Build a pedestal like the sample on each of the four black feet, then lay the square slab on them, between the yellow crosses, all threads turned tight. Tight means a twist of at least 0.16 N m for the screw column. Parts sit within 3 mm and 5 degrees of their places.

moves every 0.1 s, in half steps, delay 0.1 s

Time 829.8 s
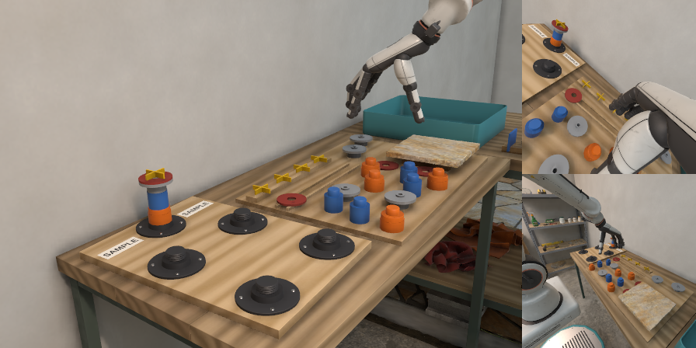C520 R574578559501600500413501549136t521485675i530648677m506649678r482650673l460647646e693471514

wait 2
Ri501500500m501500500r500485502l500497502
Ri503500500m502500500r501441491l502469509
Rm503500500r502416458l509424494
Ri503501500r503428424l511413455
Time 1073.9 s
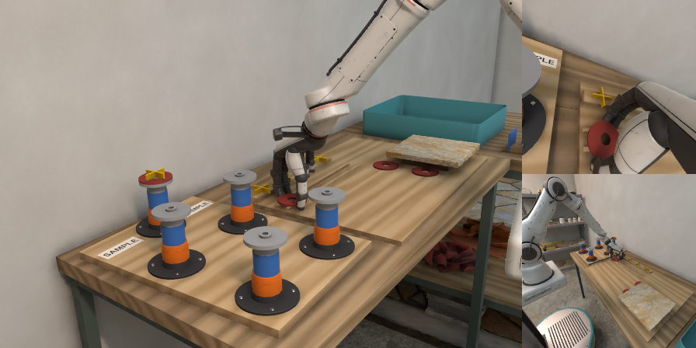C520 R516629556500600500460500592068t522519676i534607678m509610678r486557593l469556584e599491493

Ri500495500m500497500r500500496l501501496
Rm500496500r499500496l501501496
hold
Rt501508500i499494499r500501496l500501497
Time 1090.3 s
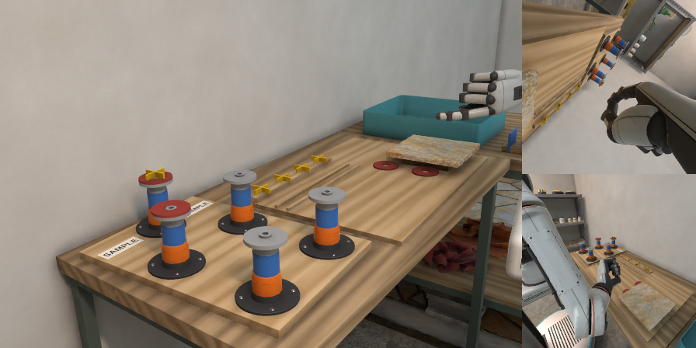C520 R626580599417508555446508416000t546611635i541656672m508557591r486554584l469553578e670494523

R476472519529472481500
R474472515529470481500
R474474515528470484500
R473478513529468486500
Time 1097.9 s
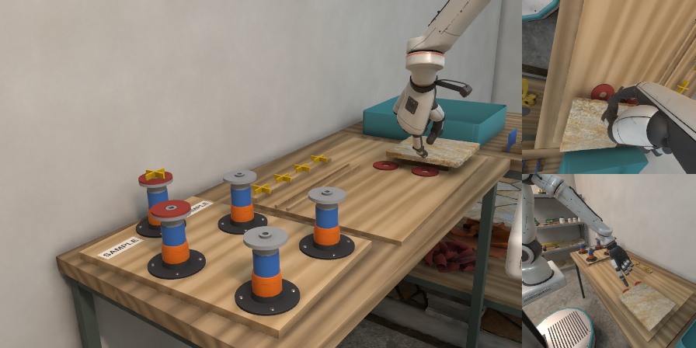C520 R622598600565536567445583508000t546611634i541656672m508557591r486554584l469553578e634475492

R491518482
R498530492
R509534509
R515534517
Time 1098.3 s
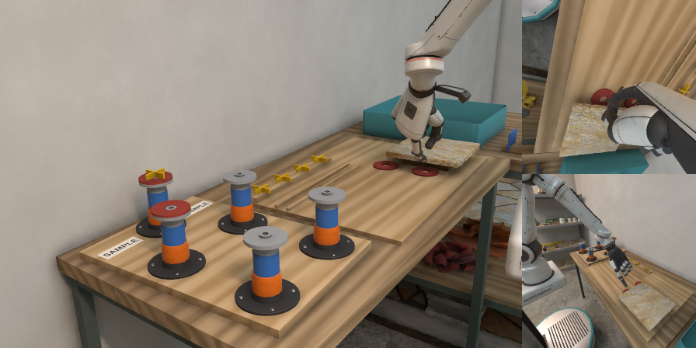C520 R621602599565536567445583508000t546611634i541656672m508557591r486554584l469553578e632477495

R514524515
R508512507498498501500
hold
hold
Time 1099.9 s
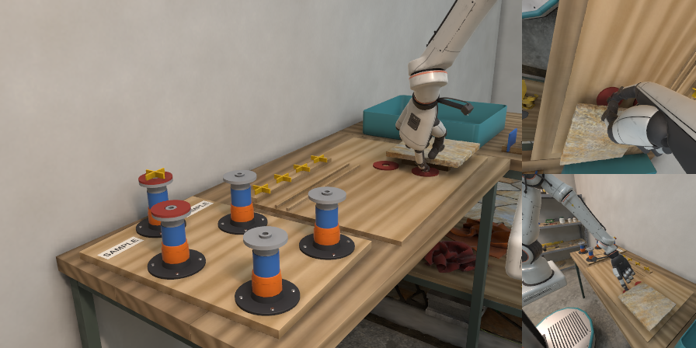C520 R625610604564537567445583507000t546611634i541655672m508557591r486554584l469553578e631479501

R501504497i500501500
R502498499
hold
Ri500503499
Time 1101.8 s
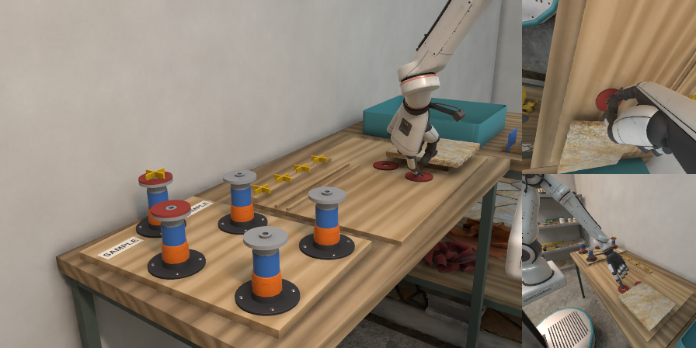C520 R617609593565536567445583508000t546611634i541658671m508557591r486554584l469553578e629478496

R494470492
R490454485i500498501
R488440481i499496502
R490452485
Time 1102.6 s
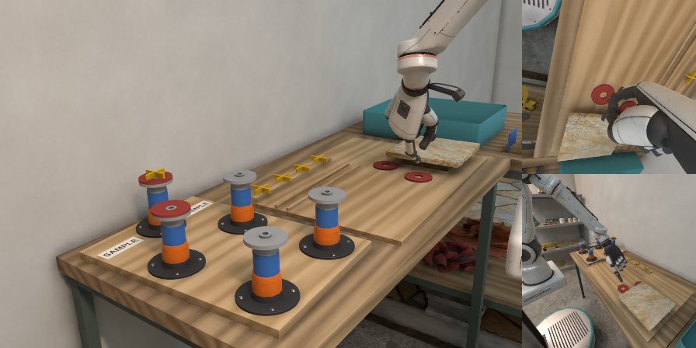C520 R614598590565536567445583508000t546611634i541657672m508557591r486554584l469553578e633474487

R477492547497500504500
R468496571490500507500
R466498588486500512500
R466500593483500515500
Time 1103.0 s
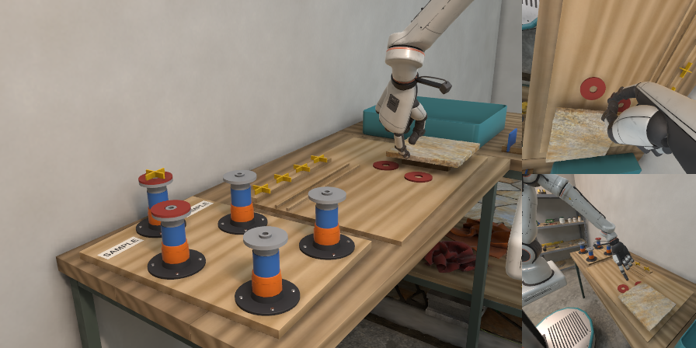C520 R608598604564544564442581503000t546611634i541657672m508557591r486554584l469553578e629478497

R466500590483500515500
R473500571489498510500
R480500550495498507500
R487498524
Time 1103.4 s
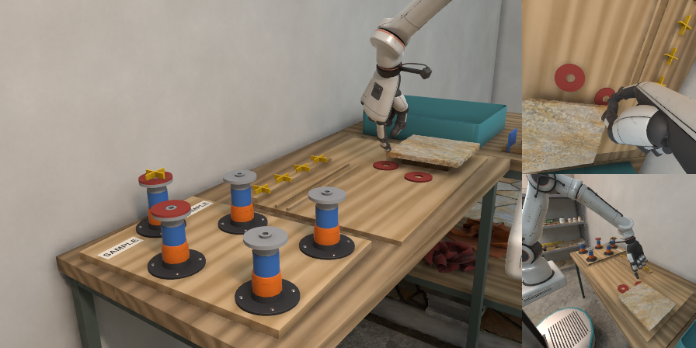C520 R601599620560555559435576495000t546611634i541657672m508557591r486554584l469553578e625485509

R496496506
hold
hold
hold
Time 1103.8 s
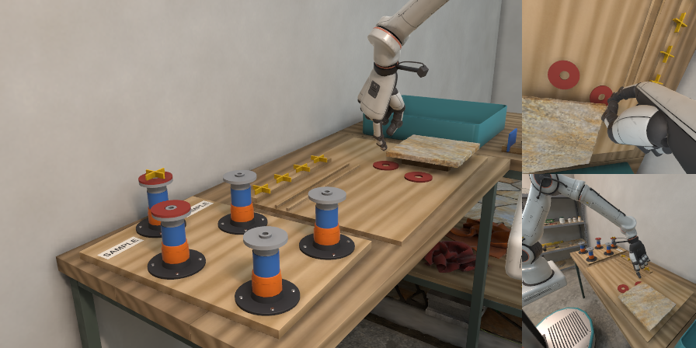C520 R600598621559555559435576495000t546611634i541657672m508557591r486554584l469553578e625486510

hold
R503498496
hold
hold
hold
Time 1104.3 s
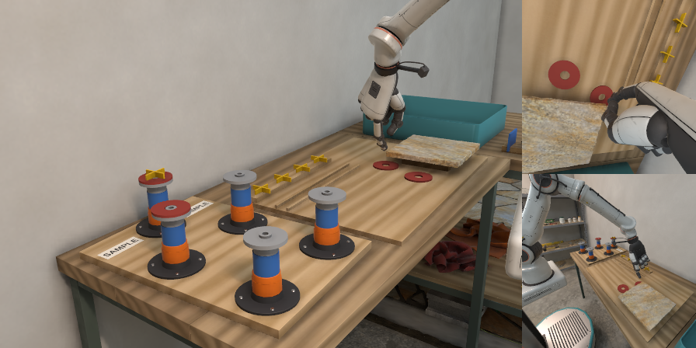C520 R601598621559555559435576495000t546611634i541657672m508557591r486554584l469553578e625485510

R502520495
R503540492
R507548501499498498500
R512540510
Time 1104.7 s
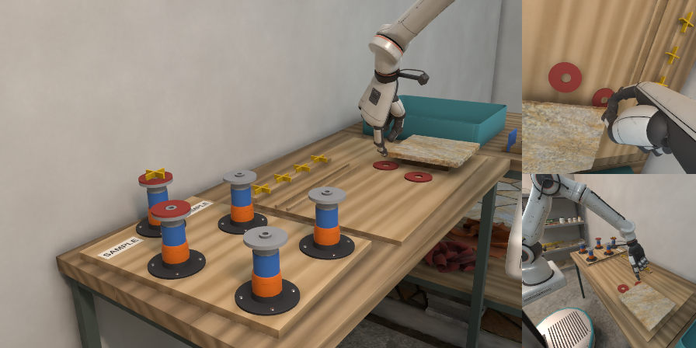C520 R601606621559555559435576495000t546611634i541657672m508557591r486554584l469553578e624487512

R509522509
hold
R501496497
hold
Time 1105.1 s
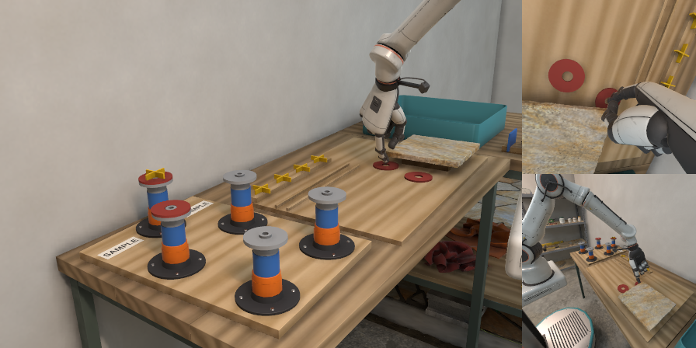C520 R602609622559555559436576494000t546611634i541657672m508557591r486554584l469553578e623489514

R502500499
R503502501
R504504504
R505504506
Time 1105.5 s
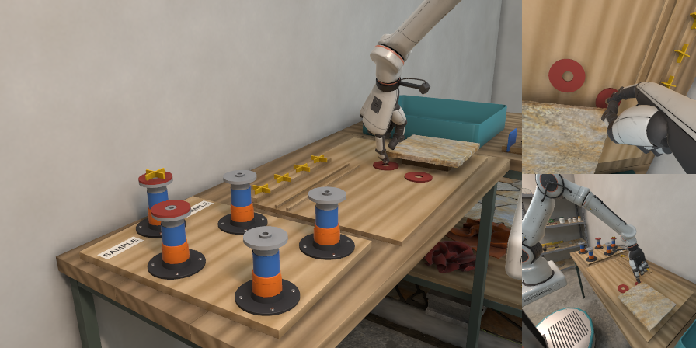C520 R603610622559555559435576494000t546611634i541657672m508557591r486554584l469553578e623489515

R506506504
R504506500
R504506498
R502504499
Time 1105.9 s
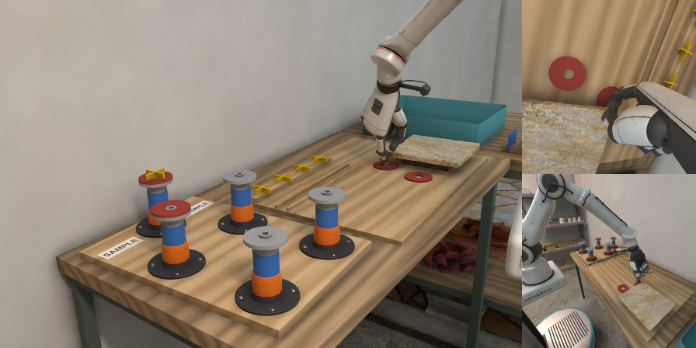C520 R603611623559555559435576494000t546611634i541657672m508557591r486554584l469553578e623490516

R501502497i500499500
R502498499
R502496499
hold
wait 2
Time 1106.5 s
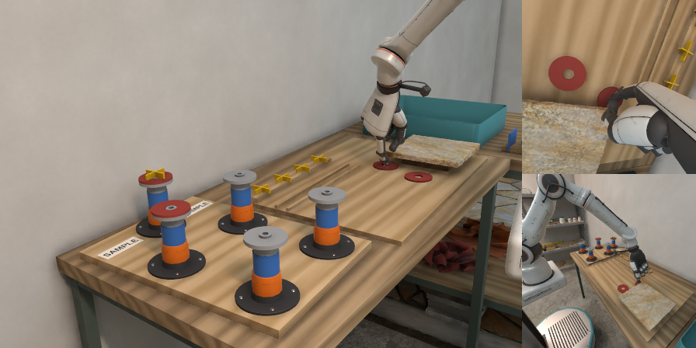C520 R603611623559555559435576494000t546611634i541656672m508557591r486554584l469553578e623490516

hold
R494498487
R487498478
R482498473
R482498473
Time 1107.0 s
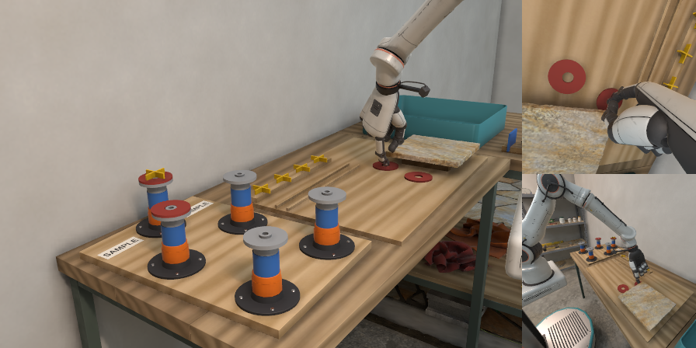C520 R601611621559555559435576494000t546611634i541655672m508557591r486554584l469553578e622489514

R483500475
R480500474498500501500i500501500
R482500473
R486498476i500502500
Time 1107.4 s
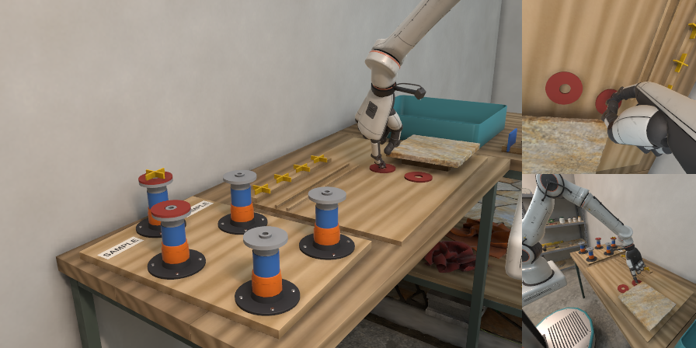C520 R597611615559555559435576494000t546611634i541654673m508557591r486554584l469553578e621488512

R494494487i500503499
R499490498
R501478497
R496464493i500499500
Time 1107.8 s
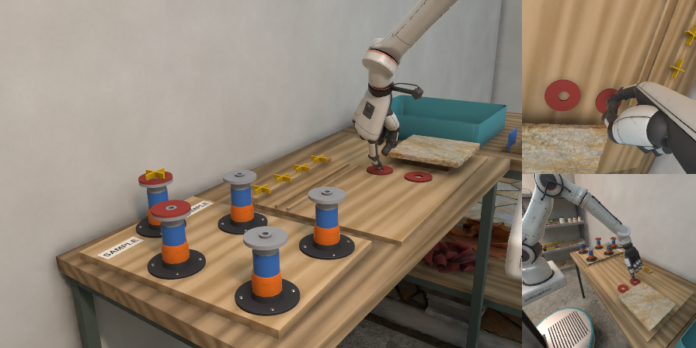C520 R595610613559555559435576494000t546611634i541657672m508557591r486554584l469553578e621487510

R495446489
R494440487
R496460491
R498486496
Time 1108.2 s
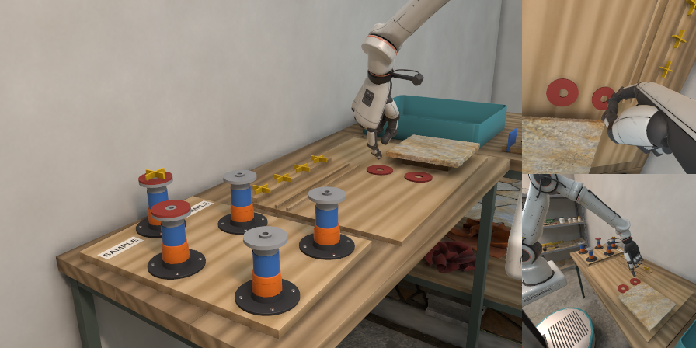C520 R594599611558555559435576494000t546611634i541656672m508557591r486554584l469553578e624483505

hold
hold
R510480511499506503500
R520462522498514505500
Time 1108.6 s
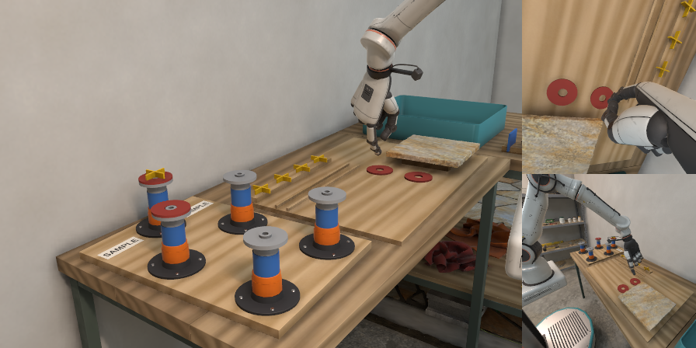C520 R594599611559555558435576494000t546611634i541656672m508557591r486554584l469553578e624483505

R530466530497526513500
R537482535495538518500
R541492538492544520500
R539498534492544520500
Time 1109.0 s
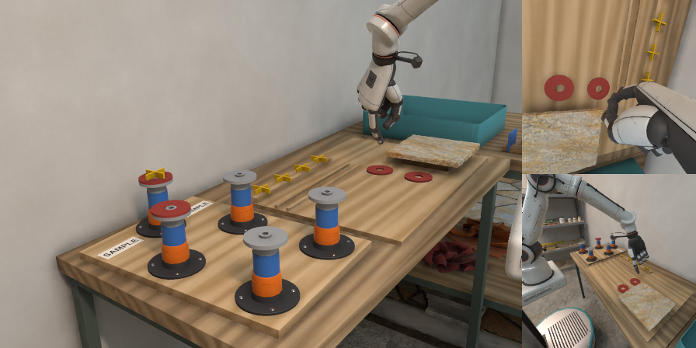C520 R601593618564564542427568507000t546611634i541656672m508557591r486554584l469553578e626485511

R537502533494544519500
R537504533495544521500
R534504532495544521500
R533504531495544518500
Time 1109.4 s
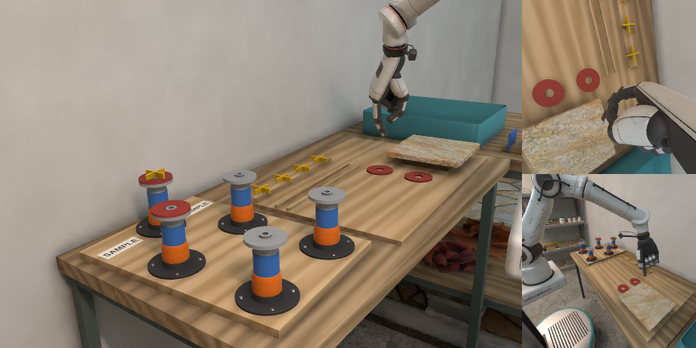C520 R609595624564575516424558529000t546611634i541656672m508557591r486554584l469553578e629490519

R532506529495544518500
R529506528495542521500
R528506529495542521500
R526504530494542519500
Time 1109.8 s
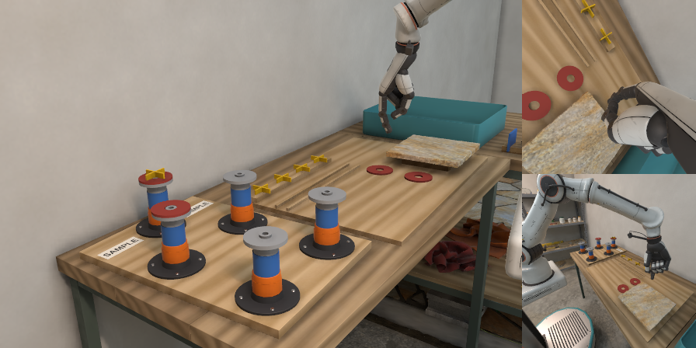C520 R615597629553584492430549552000t546611634i541656672m508557591r486554584l469553578e633496527

R524504531496534515500
R521502530498524510500
R512500516500512504500
R504498503501504502500
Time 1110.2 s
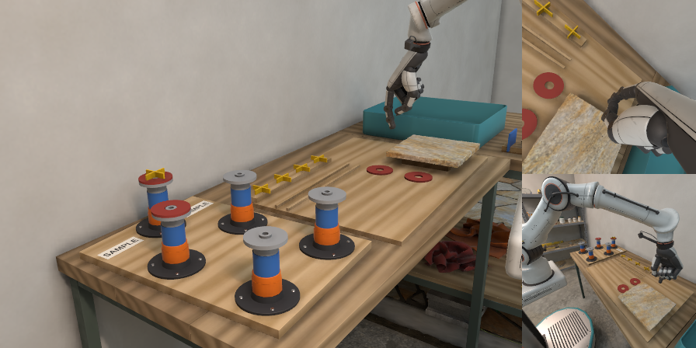C520 R619599636540589477439544566000t546611634i541656672m508557591r486554584l469553578e636502533

hold
R501496497
R501500497
R502516495500498500500
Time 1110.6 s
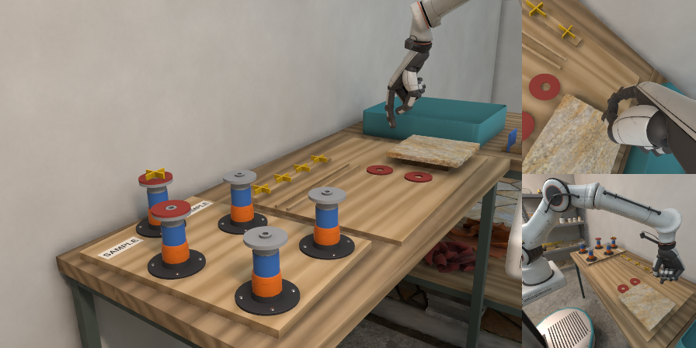C520 R619599636540589477440544566000t546611634i541656672m508557591r486554584l469553578e636501533

R505534491
R506548490502498499500
R505550493
R502544495
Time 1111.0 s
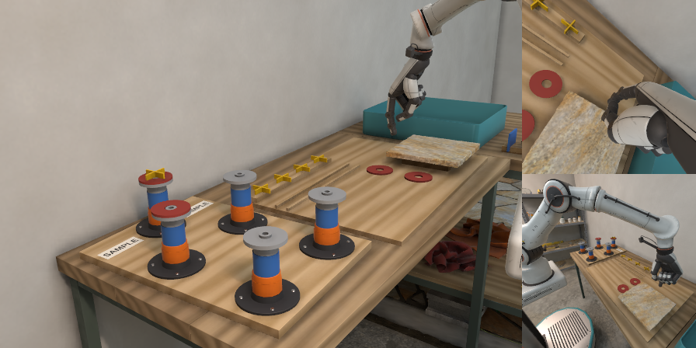C520 R620607634541589478439544566000t546611634i541656672m508557591r486554584l469553578e636503534

R502534495501500502500
R508518489
R517502485
R521494483
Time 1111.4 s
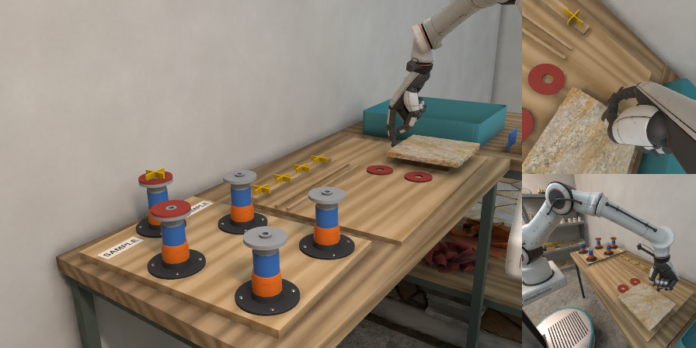C520 R621614633540589478439544566000t546611634i541656672m508557591r486554584l469553578e636502534

R522498482
R522498482
R523498480i500496502
R525500479i499494503
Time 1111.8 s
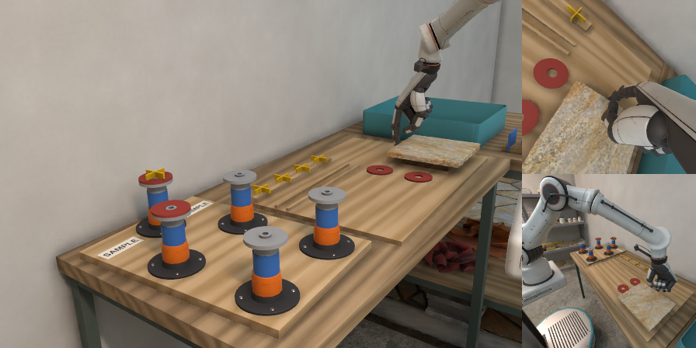C520 R625613630539589479438543566000t546611634i542665668m508557591r486554584l469553578e638499531

R527500478i499491504
R529500477
R529500477i498483508
R531500476i498480509
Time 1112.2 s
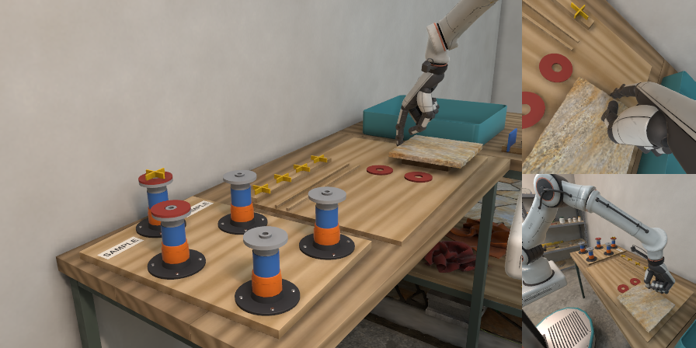C520 R629613627539590479438542566000t546611634i543672664m508557591r486554584l469553578e641496529

R528500480i497478510
R521500483i497476510
R511500490i496476510
R502498499i496477508
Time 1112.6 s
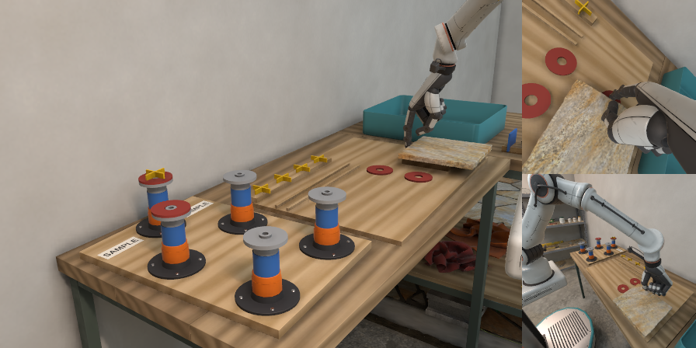C520 R632613624539590479438542566000t546611634i543662670m508557591r486554584l469553578e642495527

R493494504i496477507
R491478504
R491460504
R495444503i498488503
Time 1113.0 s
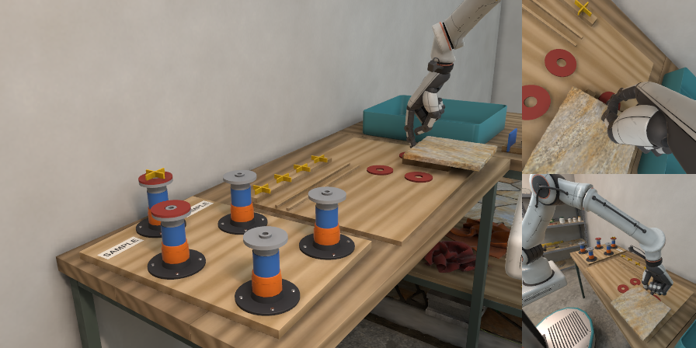C520 R631610626540589478438543566000t546611634i540645676m508557591r486554584l469553578e641495527

R496438502i501507499
R498458501i502514497
Ri502514496
Ri501510496
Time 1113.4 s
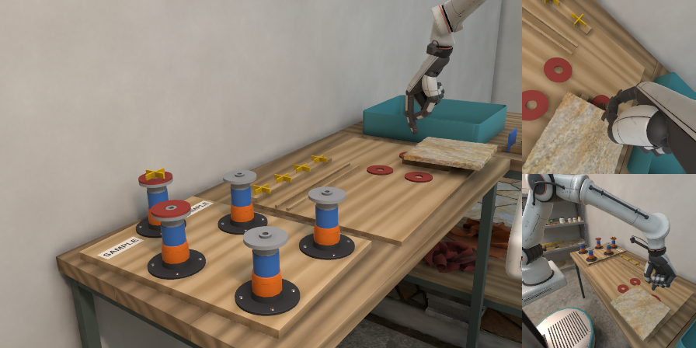C520 R630601626540589479438543566000t546611634i540648675m508557591r486554584l469553578e641493525

hold
hold
hold
R498498496
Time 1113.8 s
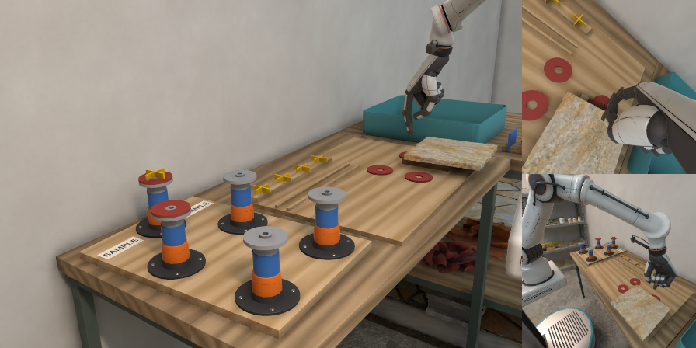C520 R630601626540589478438544566000t546611634i541656672m508557591r486554584l469553578e641493526

hold
hold
hold
R512500510498502501500
R521504521497504504500
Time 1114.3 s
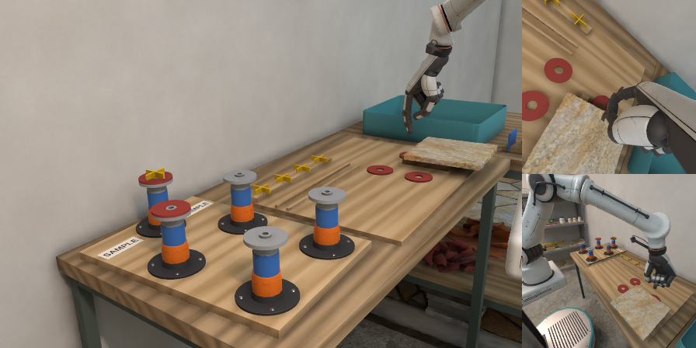C520 R630601626540589478439544566000t546611634i541656672m508557591r486554584l469553578e641494527

R520506517490512512500
R511508504484520517500
R506514499486518516500
R504518500490512512500
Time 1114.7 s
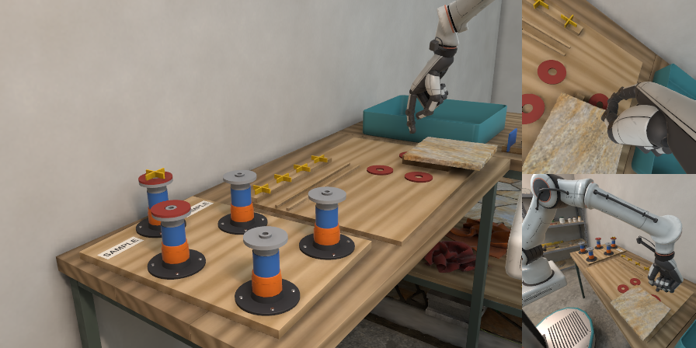C520 R633603629529590467442544568000t546611634i541656672m508557591r486554584l469553578e644500533

R502510499
hold
R499496498502502499500
hold
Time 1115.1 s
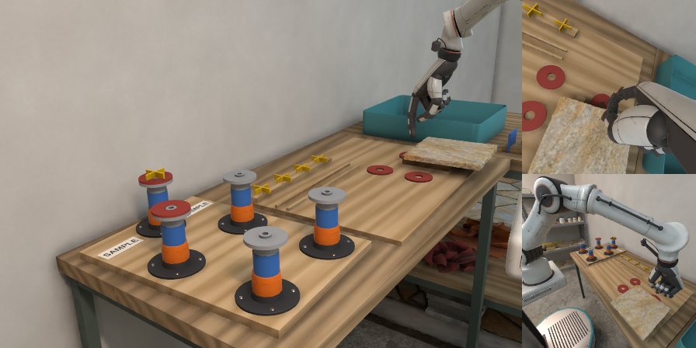C520 R633605629524590463443544569000t546611634i541656672m508557591r486554584l469553578e645502534

R501498497500500500500
hold
R501500497
R499512494
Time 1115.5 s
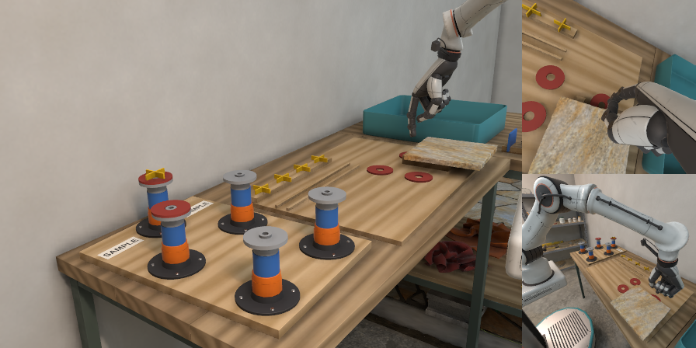C520 R633605629524590463443544569000t546611634i541656672m508557591r486554584l469553578e645502534

R497528490
R497538490
R498540492
R501536493501500502500
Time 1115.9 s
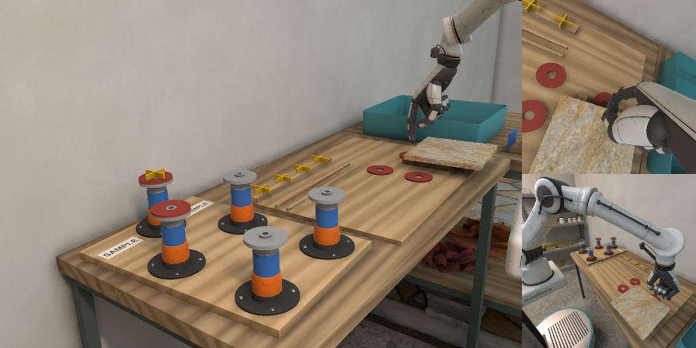C520 R632612628524589463443544569000t546611634i541656672m508557591r486554584l469553578e645503536

R501530493
R501514497
R501502497
R501498497
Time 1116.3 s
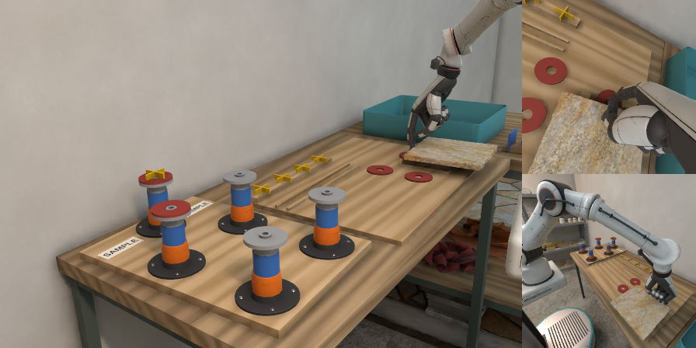C520 R632618627524590462443544569000t546611634i541656672m508557591r486554584l469553578e645504536

hold
hold
R501502497
R500504496
R500506496
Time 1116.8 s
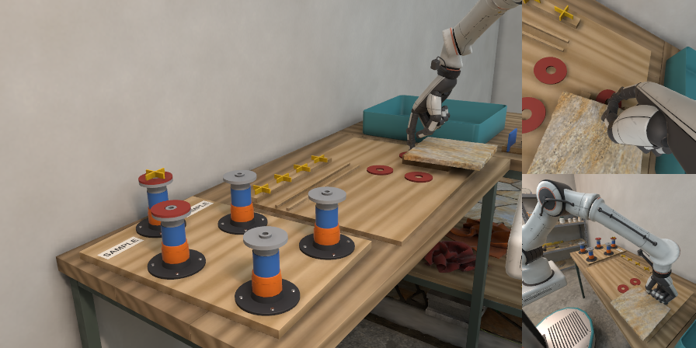C520 R633618627524590463443544569000t546611634i541656672m508557591r486554584l469553578e645504536

R500506496
R501506497
R499504498
R499502498
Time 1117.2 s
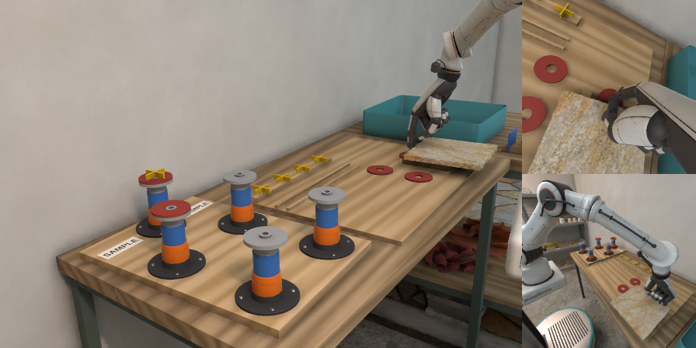C520 R633620627524590463443544569000t546611634i541656672m508557591r486554584l469553578e645505537

R501502497
R501504497
hold
R499502498
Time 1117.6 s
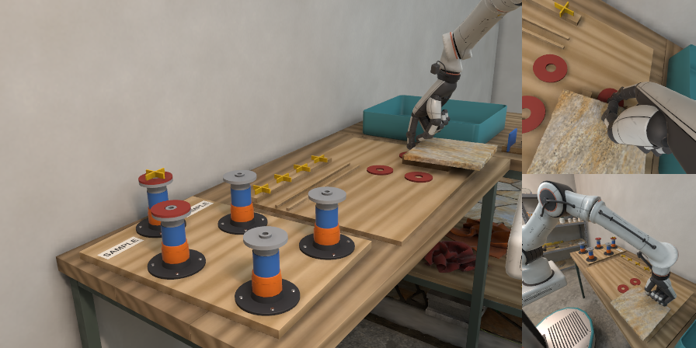C520 R632621627523590463443544569000t546611634i540655672m508557591r486554584l469553578e645505537

R501498497
hold
Ri501501500
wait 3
R487498502
